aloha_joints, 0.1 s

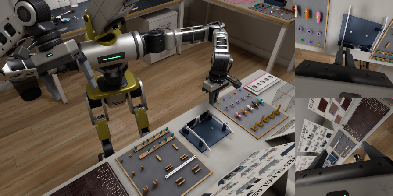R joints 123 41 -72 95 -75 103 -93, 431 -152 433, 40 19 -90, -36 -87 -34, 110. L joints 96 86 -91 119 92 -94 49, 341 378 134, 0 0 -100, 28 -96 0, 8. Torso joints 345. Base. Camera 935 -95 799, -72 21 -66, 32 94 -5
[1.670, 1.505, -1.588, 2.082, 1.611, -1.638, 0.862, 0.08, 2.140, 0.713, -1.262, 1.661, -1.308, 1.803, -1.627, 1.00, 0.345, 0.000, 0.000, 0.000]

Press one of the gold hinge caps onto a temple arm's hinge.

[1.609, 1.519, -1.623, 2.076, 1.559, -1.558, 0.842, 0.00, 2.140, 0.713, -1.262, 1.661, -1.308, 1.803, -1.627, 1.00, 0.345, 0.000, 0.000, 0.000]
